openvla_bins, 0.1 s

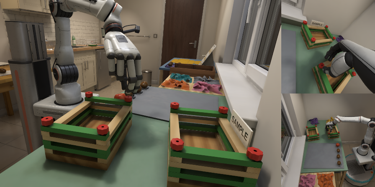R -47 -24 627, -4 95 31, 46 29 -84, 35, tips 21 38 177, 33 95 178, 9 95 178, -14 57 94, -30 55 85. Base. Camera 347, 4 -95 -32

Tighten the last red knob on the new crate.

128 129 130 128 127 128 66 128 128 128 128 128 128 128 128 128 128 128 128 128 128 128 128 128 128
